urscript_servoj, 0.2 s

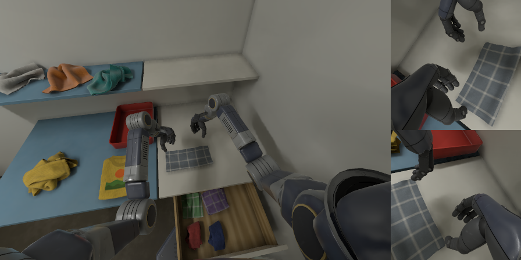R joints 15 41 -33 66 35 -81 -15, 563 -116 867, -29 -1 -96, 80 55 -25, 43, tips 15 18 124, 21 76 125, 4 77 125, -12 77 122, -28 78 109. L joints -26 31 21 77 7 -89 -24, 514 46 868, -28 1 -96, -80 56 24, 44, tips 15 -17 124, 21 -76 125, 4 -76 125, -13 -76 122, -27 -78 110. Torso joints 637. Base. Head -10 52. Camera 113 -18 1491, 60 -10 -79, -17 -98 0
servoj([0.2662, 0.7131, -0.5826, 1.1512, 0.6153, -1.4169, -0.2591]) # right
rq_move(140) # right
set_thumb([0.015, 0.018, 0.124]) # right
set_index([0.021, 0.076, 0.125]) # right
set_middle([0.004, 0.077, 0.125]) # right
set_ring([-0.012, 0.077, 0.122]) # right
set_little([-0.028, 0.078, 0.109]) # right
servoj([-0.4546, 0.5379, 0.3632, 1.3525, 0.1202, -1.5468, -0.4193]) # left
rq_move(139) # left
set_thumb([0.015, -0.017, 0.124]) # left
set_index([0.021, -0.076, 0.125]) # left
set_middle([0.004, -0.076, 0.125]) # left
set_ring([-0.013, -0.076, 0.122]) # left
set_little([-0.027, -0.078, 0.110]) # left
set_torso([0.637])
set_base([0.000, 0.000, 0.0000])
set_head([-0.1741, 0.9064])

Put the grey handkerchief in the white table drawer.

servoj([0.2657, 0.7110, -0.5955, 1.1561, 0.6464, -1.4185, -0.3637]) # right
servoj([-0.4601, 0.5183, 0.3328, 1.3777, 0.1431, -1.5604, -0.5121]) # left
set_ring([-0.013, -0.077, 0.122]) # left
set_little([-0.027, -0.079, 0.110]) # left
set_base([0.000, 0.000, 0.0001])
